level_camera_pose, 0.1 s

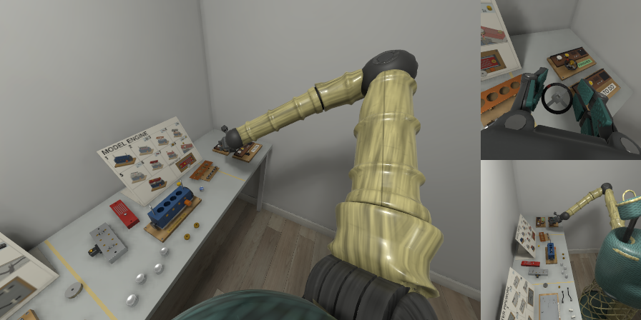R -73 465 754, -23 60 76, 96 0 29, 57. Base. Camera 623, 0 60 80, 100 0 0
R482616438477560576596500529057 B500500500

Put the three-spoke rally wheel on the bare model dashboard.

R492620448481560578597500524045
